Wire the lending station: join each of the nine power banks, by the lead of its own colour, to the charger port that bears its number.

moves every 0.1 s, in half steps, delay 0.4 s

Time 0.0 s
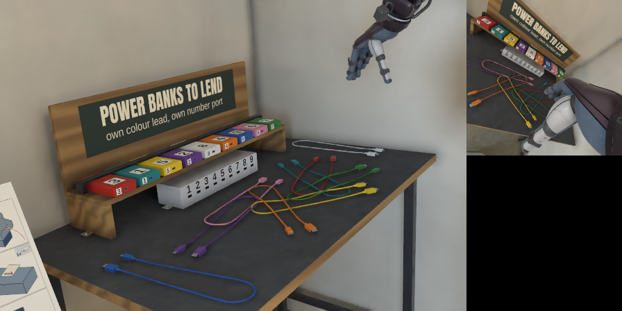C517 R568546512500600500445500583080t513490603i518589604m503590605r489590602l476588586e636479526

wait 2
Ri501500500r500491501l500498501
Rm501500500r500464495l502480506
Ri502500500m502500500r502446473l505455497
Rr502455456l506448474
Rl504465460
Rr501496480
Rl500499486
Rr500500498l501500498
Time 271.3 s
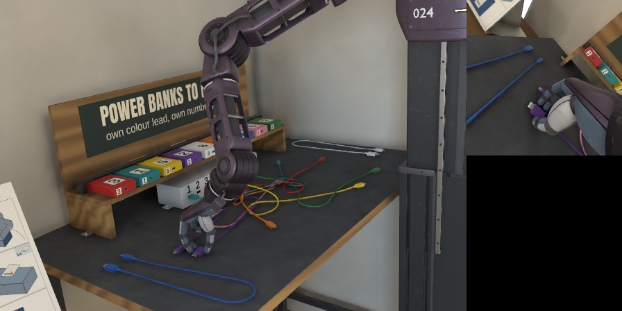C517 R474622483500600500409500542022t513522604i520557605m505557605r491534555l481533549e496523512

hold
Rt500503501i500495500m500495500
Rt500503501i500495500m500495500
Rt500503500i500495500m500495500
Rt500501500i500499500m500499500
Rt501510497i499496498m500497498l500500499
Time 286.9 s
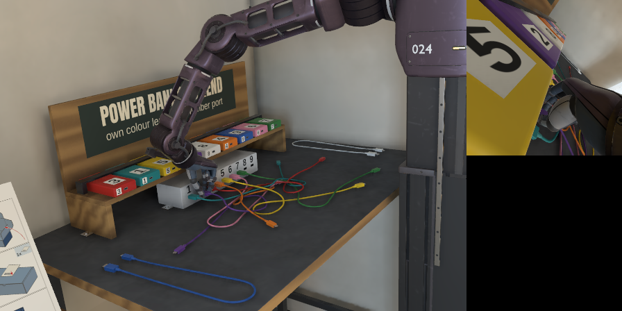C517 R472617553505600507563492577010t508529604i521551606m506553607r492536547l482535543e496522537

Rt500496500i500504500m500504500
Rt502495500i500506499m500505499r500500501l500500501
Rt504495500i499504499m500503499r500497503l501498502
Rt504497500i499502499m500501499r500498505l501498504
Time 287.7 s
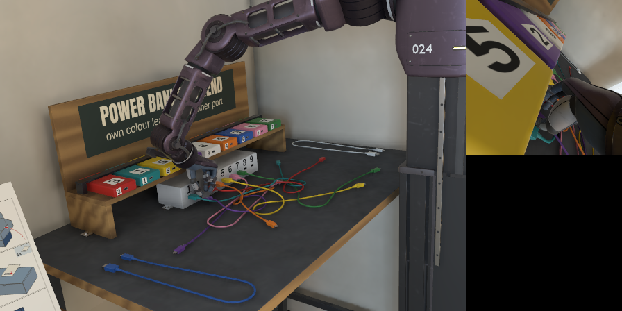C517 R472617553505600507563492577021t510523604i521557605m506557606r492534549l482534544e496522537

R506500497496498503500r500500502
R506500497495498505500t501498501r500500502l500500502
R508498497493496505500
R508498497493496505500r500500502
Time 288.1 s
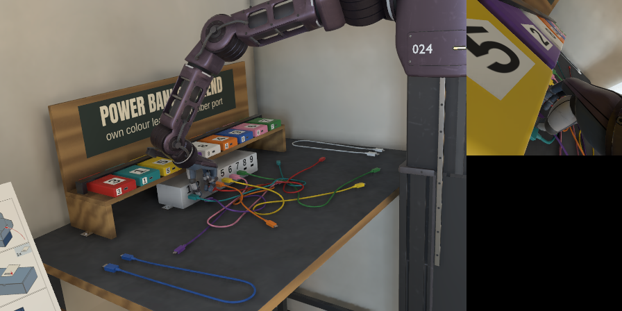C517 R473617553505600507563492577020t513523604i520556605m505556605r492534553l482533548e496522537

R507498495495498505500t499499500
R505498495496498503500t499501499
hold
hold
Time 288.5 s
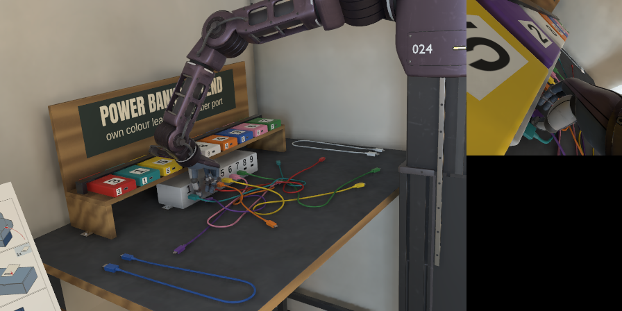C517 R473617552501600502561498579022t514522605i520556605m505556605r492534555l482533550e497519540

Rt499500500
hold
Rt499504500i500496500m500495500
Rt500505500
Rt500505500i500495500m500494500
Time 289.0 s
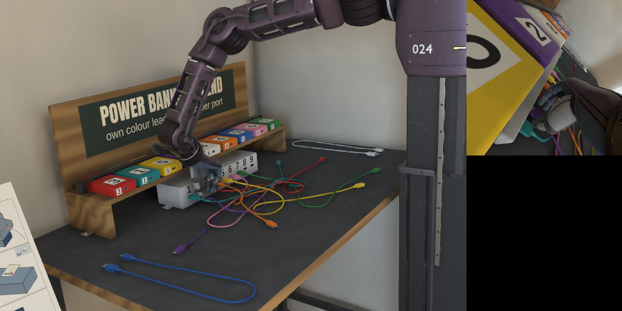C517 R474617552500600500561500579021t513522604i520556605m505556605r492534556l482533550e497518541

Rt500504500i500495500m500494500
Rt500504500i500495500m500494500
Rt500504500i500495500m500494500
Rt500504500i500495500m500494500
Rt500505500i500495500
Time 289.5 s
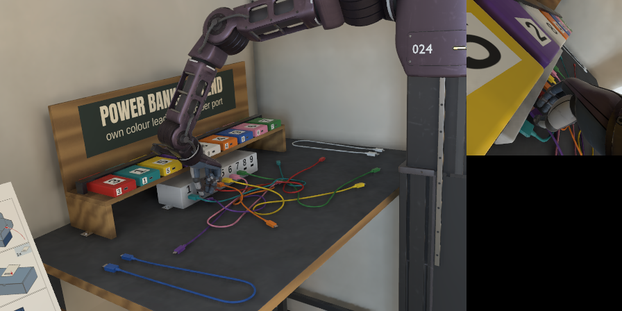C517 R474617552500600500561500579010t513527604i520551605m506550606r492534556l482533550e497518541

Rt500505500i500495500
Rt500505500
Rt501509497i498495498m499495497r500500499l501500499
R502500498502500500500t502519491i497490496m499490494r500500498l501500498
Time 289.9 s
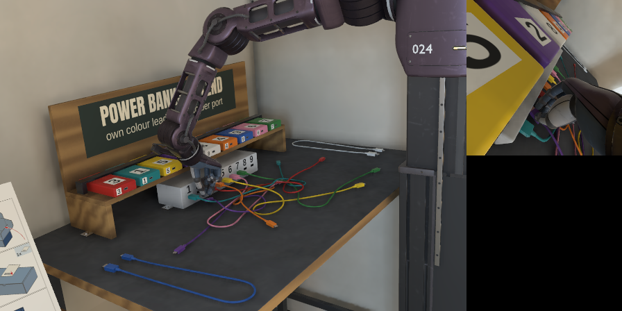C517 R474617552500600500561500579000t513532605i520545606m506543606r492534556l482533550e497518541

R502500498504500497500t502519491i497490496r500500497
R500498498504500497500t502516493i498492497m499492496l501500498
R500498498504500497500t500506498i498496498m499497498r500500498l501500498
R500498498506500497500t500500499i499499499m498500500r500500498l500500498
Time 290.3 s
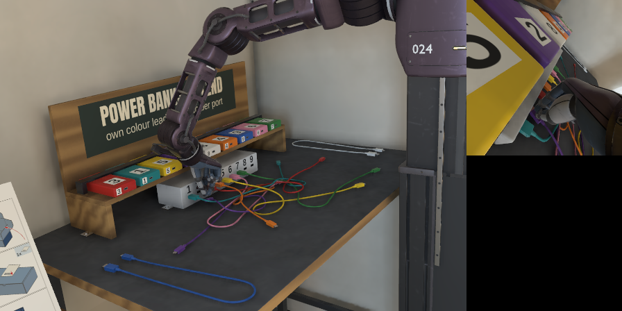C517 R474617552501600501561499579000t513537604i520542605m505541605r492534555l482533549e497519541

R498498498505500495500r500500498l500500498
R494500501505500495500r500501498
R492500503l500501499
R492498503504500499500
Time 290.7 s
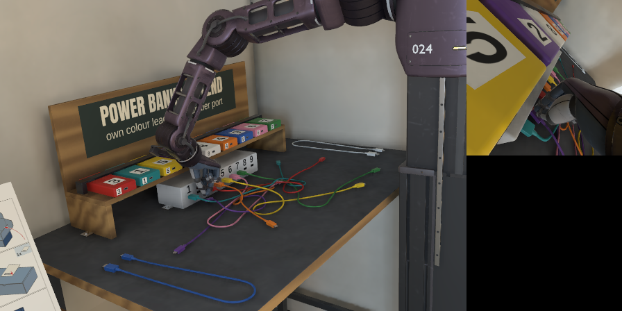C517 R474617552503600504561495579000t513536604i520542605m506541605r492533552l483533547e496520539

R494498503502500500500
hold
Rt501503499r499500501l500500501
hold
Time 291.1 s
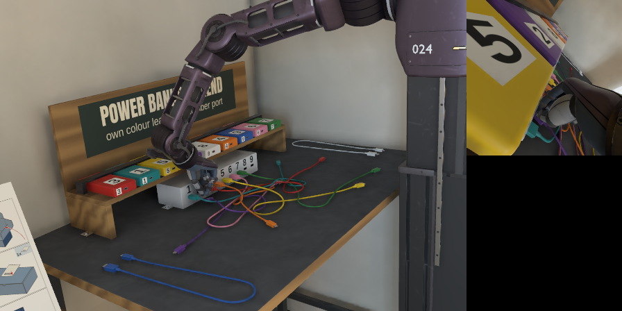C517 R472617552505600507561491579000t513536603i520542605m504541605r492534550l482534545e496522537

Rm501499499
R505494495t501502500i499499500m500500499
R511488492t500497500i500504500m501505500r500500502l500500501
R516482487t500492501i501508501m500510501r500501503l501499502
R522480484498500500500t500490501i501510501m501511501l500499503
R531480479496500503500i500508500r500500502
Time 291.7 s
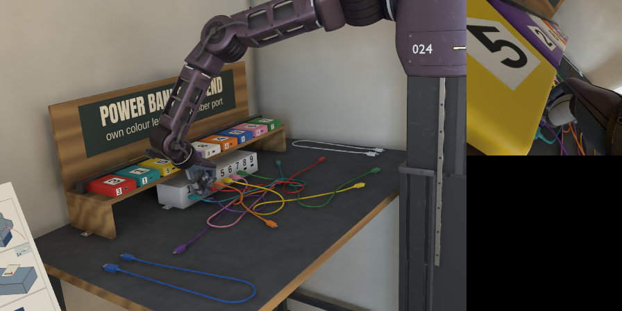C517 R472617553505600507560491579000t513536603i520542605m505541605r491534551l482534546e496522537

R544476471495500505500
R551474466495500505500t499499500i499501499m500501500
R555472463493500505500r500499501l501500501
R548476468492502503500
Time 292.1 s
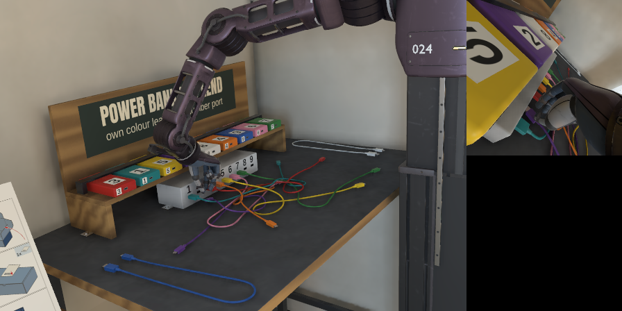C517 R476613549504600506561493579012t513527604i521552606m505552605r491535554l482533549e497517541

R535484476494502503500
R520492485
R509496493
hold
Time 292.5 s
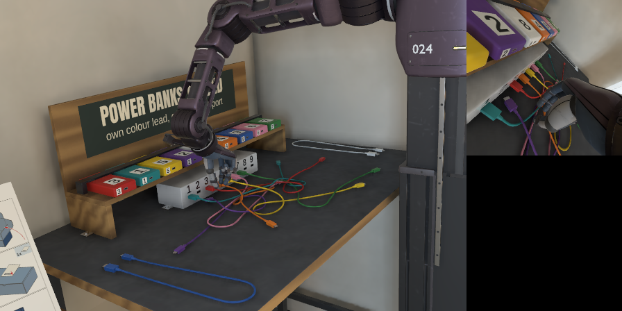C517 R486608542500600501561499579014t512526604i520552605m506553605r491534555l482533550e501511550

hold
R500502498500504500500t500499500i500502500m500501500
R495504497500510500500
R493508493500520500500
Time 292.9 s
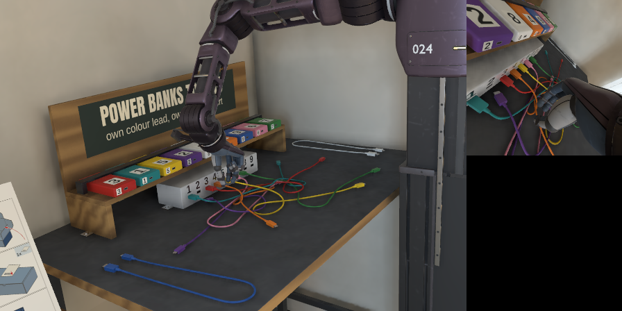C517 R489607540500600500561500579014t512526604i520552605m506553605r491534555l482533550e501511551

R488512490500528500500
R486514486500532500500
R486514486500534500500
R488514488500534500500
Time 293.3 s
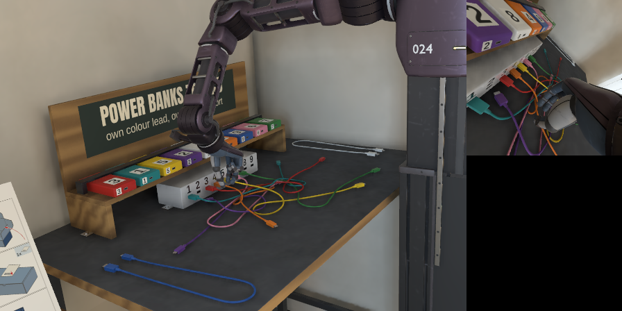C517 R488608540500600500567500574016t512525604i520554605m506554605r491534555l482533550e501511550

R488514490500530500500
R491514491500522500500
R495516493500516500500
R499520496e490510475
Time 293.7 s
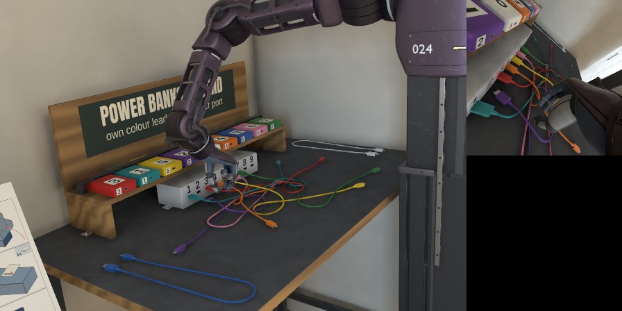C517 R484611537500600500583500555016t512525604i520554605m506554605r491534555l482533550e498514545

R502522498e490512475
R500520498500500500500
R502520500
hold
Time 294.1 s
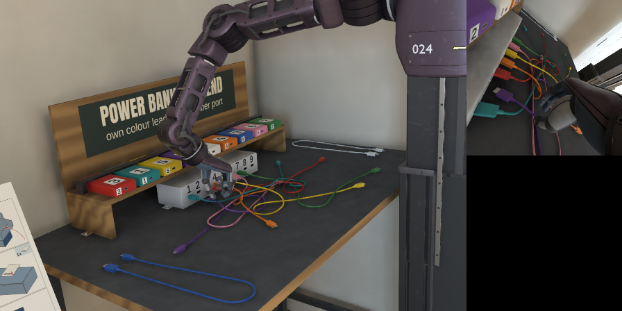C517 R483615536500600500590500545016t512525604i520554605m506554605r491534555l482533550e496517541

hold
hold
R502500500
Rt500505500i500496500m500494500
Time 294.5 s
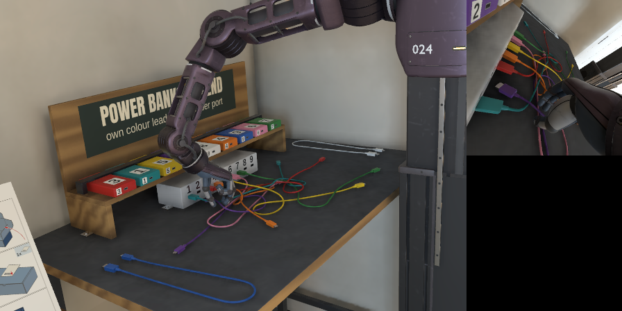C517 R483619536501600500590499544016t512525604i520554605m506554605r491534555l482533550e495520537

hold
Rt500505500i500496500m500494500
Rt500505500i500496500m500494499
Rt500504500i500496500m500494500
Rt500505500i500496500m500494500
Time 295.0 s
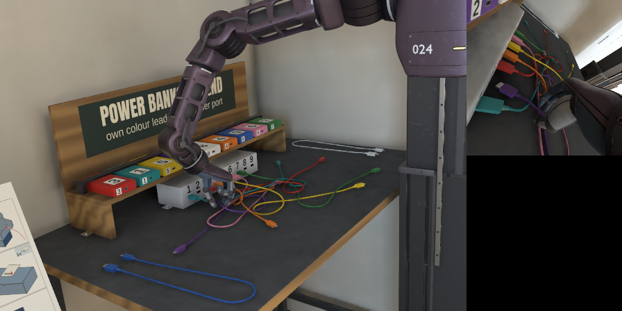C517 R483619536500600500590500545010t512528605i520552605m506550606r491534555l482533550e495520537

Rt500505500i500495500m500495500
Rt500506500i500495500m500494499
Rt501507499i500495500
Rt500505499i499494499
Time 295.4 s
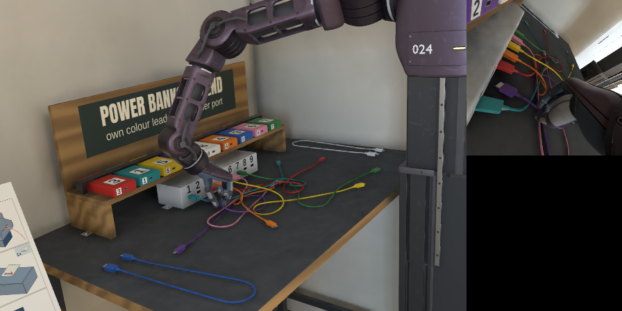C517 R483619536500600500590500545001t512532605i520547605m506544606r491534555l482533550e495520537

Rt500504498i499493498m499496498
Rt501509497i498496498m498494497
Rt501514496i498495498m498492496r500500498l500500498
Rt502516495m498491496
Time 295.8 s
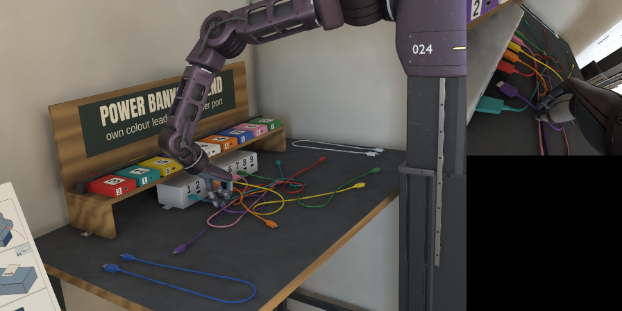C517 R483619536500600500590500545000t512532606i521544606m507543607r491534555l482533550e495520537

Rr500500497
Rl501500498
R502498498t502513496r500500498
Rr500500498l501500498
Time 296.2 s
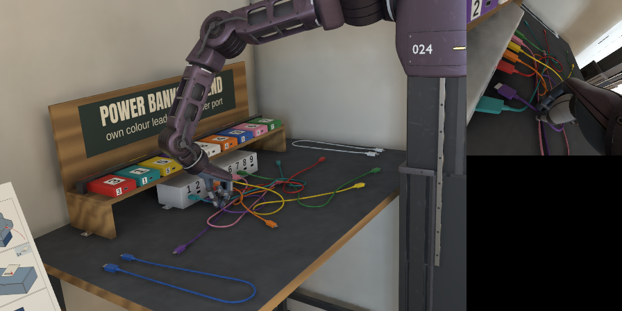C517 R483619536500600500590500545000t512534605i520543605m505542607r491534554l482533549e495520537

R503494495r500500498l500500498
R507482491r500500498
R510472484r500500498l500500498
R509466480r500501498
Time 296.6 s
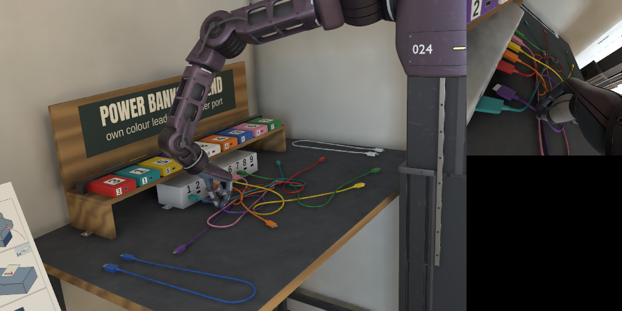C517 R483619536500600500590500545000t512535605i520543606m504541607r492533552l483533547e495520537

R508466470l500501498
R501468455r500501498
R494474446500496500500
R488484445500488500500r500501499l500501499
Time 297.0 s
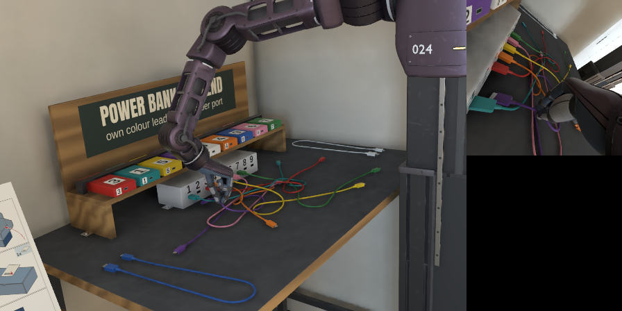C517 R484614534500600500590500545000t512535605i520543606m504541607r492533549l482533545e496517540

R482492446500478500500
R478502451500470500500
R475508453500466500500r500501499
R475510455500464500500
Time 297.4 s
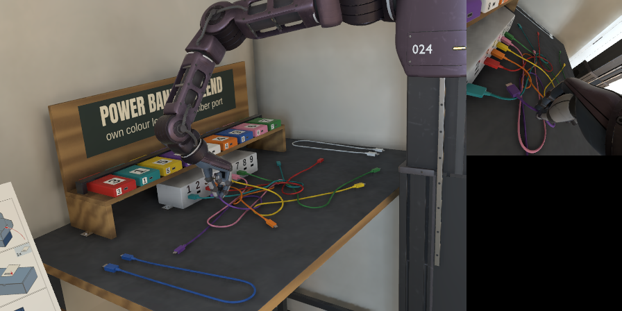C517 R483609524500600500588500548000t512535605i520543606m504541607r492534548l482534543e495516539

R477508455500464500500
R477508457500464502500
R480510463500468502500
R486516472500478500500
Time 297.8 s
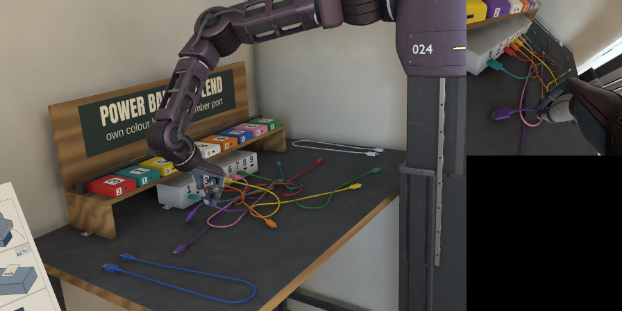C517 R477610514501600500574500568000t512535605i520543606m504541607r492536547l482535543e492519528

R491522483500486500500
R497528492
R502532498500498502500
R504530499
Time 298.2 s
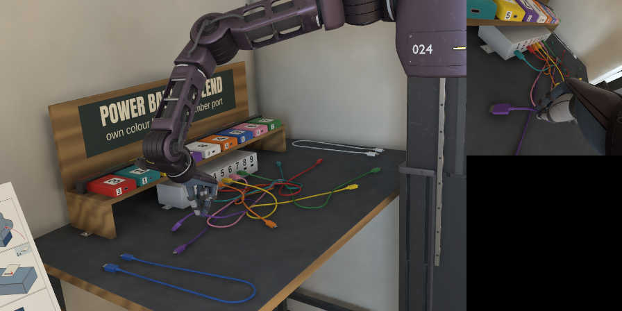C517 R473613506501600500557499582000t512535605i520543606m504541607r492536547l482535543e491522519

R502524500
hold
hold
hold
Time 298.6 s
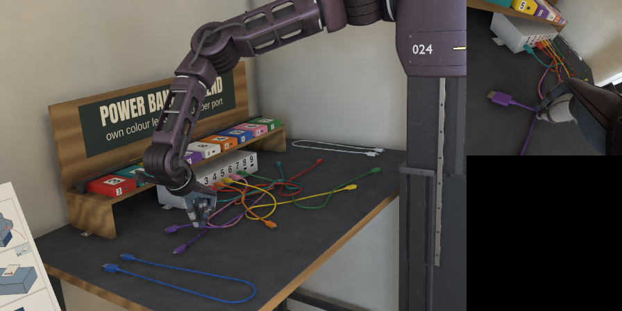C517 R472619505500600500554500584000t512535605i520543606m504541607r492536547l482535543e491526515

hold
Rt502511496m501494496r499500500
Rt501503498i500502500m501501498r500499501l501499502
Rt501492499i500510500m501511499r500499505l501498506
